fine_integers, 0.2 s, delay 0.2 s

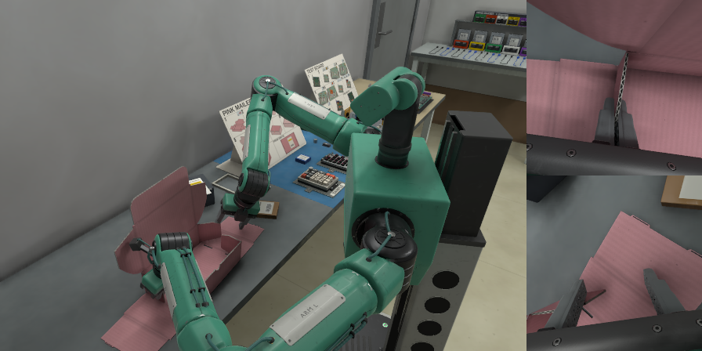R 497 -66 44, 43 -17 -89, -86 -38 -35, 70. L 608 237 36, 36 -15 -92, -39 -92 0, 2. Base. Camera 215 870 812, 15 -84 -52, -98 -18 0
49680,-6641,4380,-24188,16818,-7002,6994,60821,23666,3578,29500,-5993,5903,190,0,0,0

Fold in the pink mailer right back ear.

50054,-2457,4283,-29094,10275,-6669,7000,60782,23462,3155,29455,-6363,5584,0,73,96,19
